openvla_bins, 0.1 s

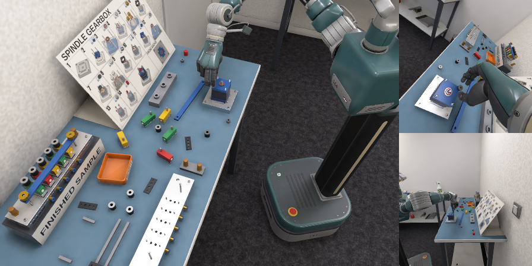R 50 -194 1153, 2 62 78, -35 74 -58, 24, tips 15 28 124, 24 66 125, 6 67 125, -10 41 64, -22 40 58. Base. Camera 915, 0 -61 -79

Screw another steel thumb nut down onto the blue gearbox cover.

125 123 129 128 113 108 65 128 128 128 128 128 128 128 128 128 128 128 129 128 128 128 128 128 128
